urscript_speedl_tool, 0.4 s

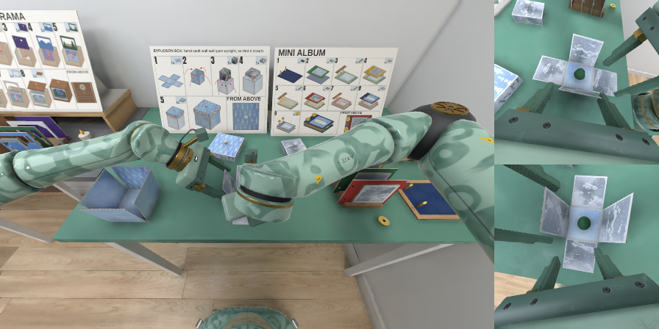R -5 383 194, -15 93 34, 94 3 33, 64. L -63 379 269, 71 71 -1, -1 0 -100, 83. Base. Head 0 49. Camera 1263, 0 75 66, 100 0 0

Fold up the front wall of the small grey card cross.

speedl(in_tool([-0.015, -0.004, -0.011, -0.23, -0.19, 0.58]), a=5) # right
rq_move(55) # right
speedl(in_tool([-0.001, 0.000, -0.001, 0.00, 0.05, 0.01]), a=5) # left
rq_move(127) # left
set_base([0.000, 0.000, 0.000])
set_head([0.00, 0.00])
